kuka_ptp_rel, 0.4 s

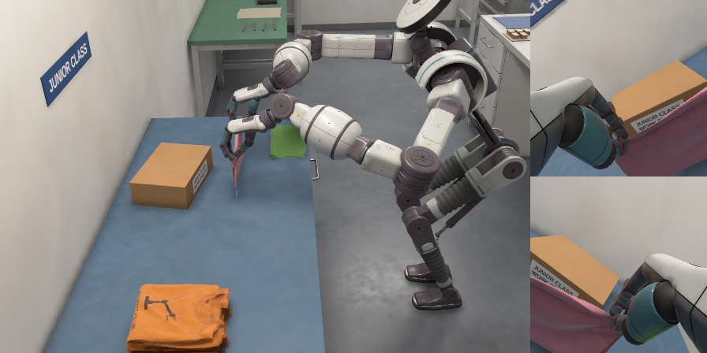R joints 127 10 -85 92 38 -87 83, 849 188 980, 30 0 -95, 95 -3 30, 0, tips 21 53 151, 30 68 154, 6 67 153. L joints 98 66 -49 104 54 -61 34, 853 416 972, 30 0 -95, -95 3 -30, 0, tips 23 -51 151, 31 -68 154, 6 -64 152. Torso joints 294. Base. Camera 682 2127 1892, 4 -86 -51, -100 -2 -4

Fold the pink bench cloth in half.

R: PTP_REL {A1 0.09, A2 1.92, A3 -0.68, A4 6.77, A5 -0.23, A6 -2.47, A7 2.73}
L: PTP_REL {A1 -1.74, A2 5.04, A3 -0.70, A4 7.31, A5 -1.38, A6 0.58, A7 6.27}
